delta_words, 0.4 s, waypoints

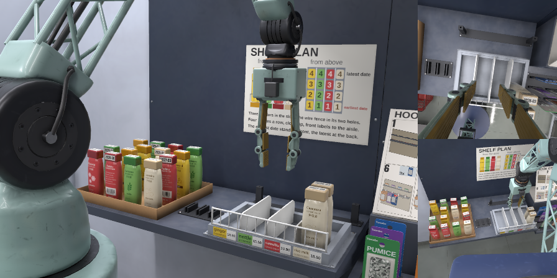R 187 249 1075, 2 100 -1, 85 -2 -52, 62. Base. Camera 453, 0 18 98, 100 -2 0

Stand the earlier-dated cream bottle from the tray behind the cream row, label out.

R left 110 down 1 away 100 tipaway 1 tipleft 1 B500500500
